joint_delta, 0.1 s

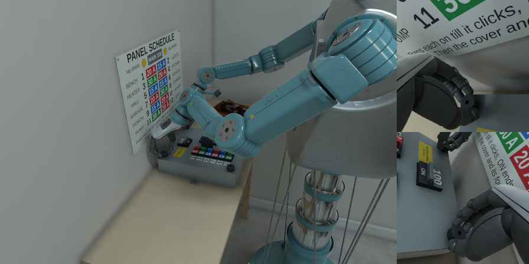R joints 50 23 -58 68 63 -49 -24, 551 -103 75, 4 -1 -100, 59 80 2, 18, tips 14 31 124, 25 63 125, 6 64 125. L joints 45 6 -56 69 -1 -89 88, 550 110 76, 4 0 -100, -77 -64 -3, 18, tips 16 -29 124, 24 -63 125, 6 -62 125. Torso joints 450. Base. Camera 137 806 631, 32 -80 -51, -94 -35 -3

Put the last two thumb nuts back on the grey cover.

R482504503539398509654485t502514496i498493498m500493497 L492533488541519544436485t501486496i498507498m500507497 B500500500
